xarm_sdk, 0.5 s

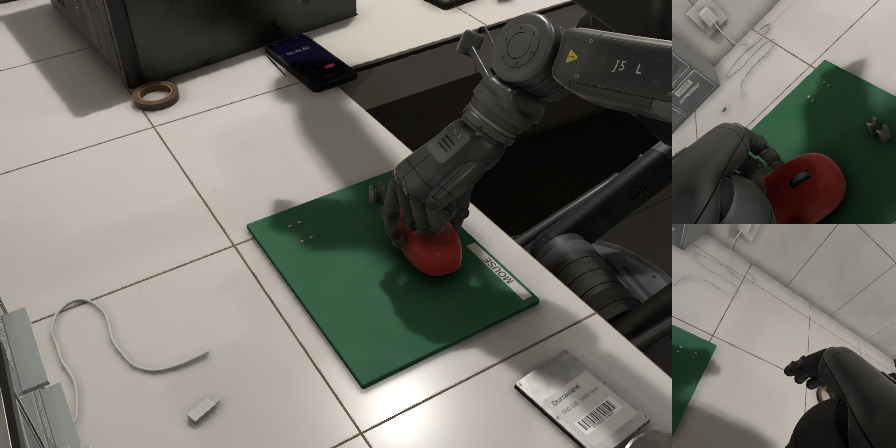R 436 20 1000, 0 0 -100, 100 0 0, 96, tips 15 -12 123, 21 106 124, 4 106 125, -13 107 122, -28 104 102. L 427 246 802, 0 0 -100, -100 -6 0, 34, tips 13 -14 124, 14 -80 125, 7 -45 63, -10 -43 56, -22 -42 51. Camera 681 812 1339, -19 -74 -65, -96 29 -4
right.set_servo_cartesian([436.3, 20.2, 1000.1, -179.9, 0.1, 90.0])
right.set_gripper_position(850)
right.move_thumb(14.9, -12.0, 123.1)
right.move_index(21.1, 105.6, 124.2)
right.move_middle(3.9, 106.3, 125.3)
right.move_ring(-12.6, 106.7, 121.6)
right.move_little(-28.2, 104.3, 102.2)
left.set_servo_cartesian([427.4, 246.4, 802.4, -180.0, -0.1, -86.6])
left.set_gripper_position(298)
left.move_thumb(13.3, -14.0, 124.2)
left.move_index(14.2, -80.4, 124.9)
left.move_middle(6.8, -44.9, 63.1)
left.move_ring(-10.0, -42.9, 56.0)
left.move_little(-22.0, -42.2, 50.7)

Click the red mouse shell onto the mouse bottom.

right.set_servo_cartesian([436.3, 20.0, 999.9, -179.8, 0.1, 90.0])
left.set_servo_cartesian([426.9, 246.0, 794.5, -180.0, -0.1, -86.6])
left.set_gripper_position(182)
left.move_thumb(13.6, -13.0, 124.2)
left.move_index(13.5, -80.7, 125.0)
left.move_ring(-10.2, -42.4, 55.8)
left.move_little(-21.7, -42.2, 50.6)
